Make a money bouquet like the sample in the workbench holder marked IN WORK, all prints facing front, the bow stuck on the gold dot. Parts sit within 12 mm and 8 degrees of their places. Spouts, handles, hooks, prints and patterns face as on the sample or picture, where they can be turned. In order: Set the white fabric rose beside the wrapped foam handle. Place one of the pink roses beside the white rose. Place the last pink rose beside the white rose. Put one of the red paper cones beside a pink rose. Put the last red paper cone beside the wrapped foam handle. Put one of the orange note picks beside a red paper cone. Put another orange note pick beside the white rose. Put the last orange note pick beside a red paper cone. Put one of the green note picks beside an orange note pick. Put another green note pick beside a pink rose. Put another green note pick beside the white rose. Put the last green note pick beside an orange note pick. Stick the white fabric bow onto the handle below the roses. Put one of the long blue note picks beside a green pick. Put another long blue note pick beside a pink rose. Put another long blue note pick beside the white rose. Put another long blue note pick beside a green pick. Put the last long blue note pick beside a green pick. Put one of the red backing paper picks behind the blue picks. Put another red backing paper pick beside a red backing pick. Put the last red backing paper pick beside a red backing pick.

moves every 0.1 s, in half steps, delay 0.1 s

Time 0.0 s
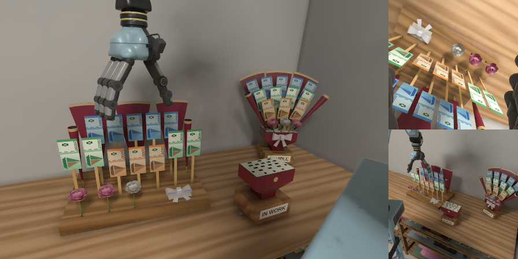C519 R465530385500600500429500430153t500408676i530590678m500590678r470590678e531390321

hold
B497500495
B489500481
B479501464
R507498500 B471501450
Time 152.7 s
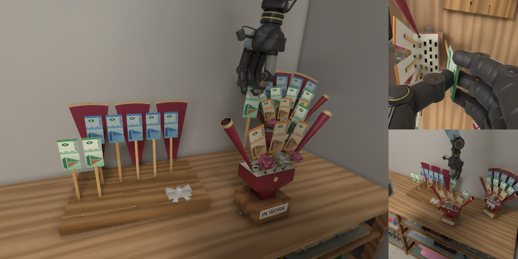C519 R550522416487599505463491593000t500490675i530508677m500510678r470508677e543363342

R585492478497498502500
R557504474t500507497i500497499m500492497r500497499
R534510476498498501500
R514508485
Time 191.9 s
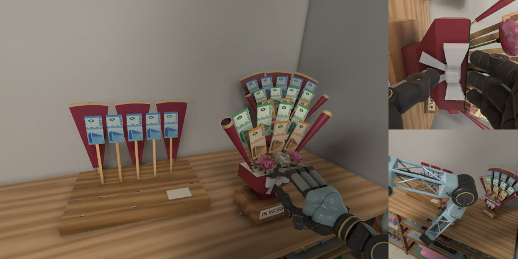C519 R567587386461503592503400504037t500469675i530530678m500530678r470532678e637482351

R511498477t500501500i500499500m500498500r500498500
R523496464494498499500t500507500i500494500m500493500r500494500
R537492456488498497500t500511500i500490500m500489500r500490500
R548484461477500492500t500510500i500490500m500490500r500489500e530432498
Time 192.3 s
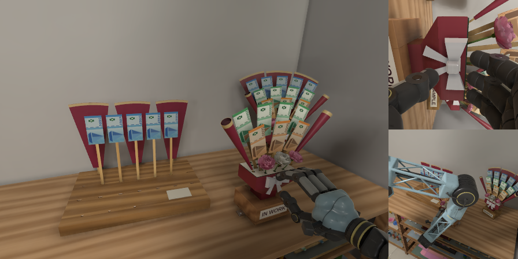C519 R571587380461506592502400507035t500470675i530528678m500528678r470530678e639481350

R551478471469498491500t500504500i500496500m500495500r500495500
R549470479466498490500t500504500i500496500m500497500r500495500
R541464485465498488500t500501500i500499500m500499500r500499500
R532460489465500488500t500504499i500498500m500498500r500498500
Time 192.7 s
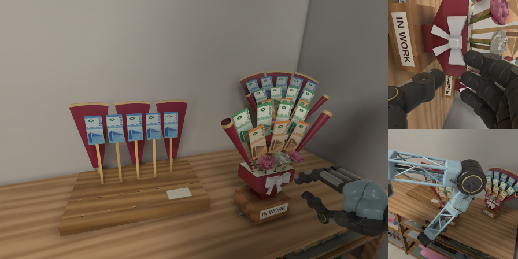C519 R582582374461529587495405530021t500477675i530521678m500520678r470522678e644462351

R523456494466500490500t500501500m500499500r500498500
R512450499469500491500t500502500
R503446505471500491500t500499501i500501500r500499500
R496444508473500490500t500500501i500500501
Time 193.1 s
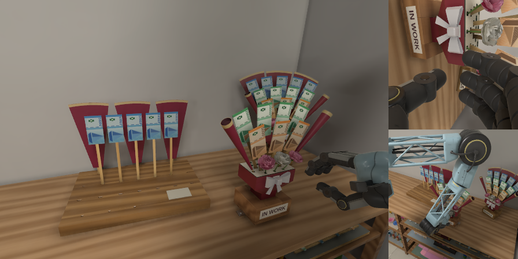C519 R586572372464552577488415552018t500479675i530520678m500519678r470520678e639433355

R487440512476500490500e446372497
R477438516477500492500i500499500e452374485
R476436517477500492500e442374480
R471432521480500492500e424376480
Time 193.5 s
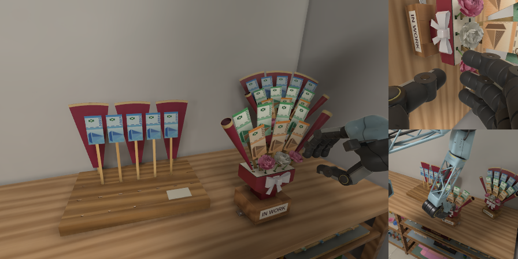C519 R583560375468568567483427566018t500478676i530520678m500519678r470520678e627405354

R461430525483502493500
R457430526483502493500
R452426529483502493500
R446424531485500493500
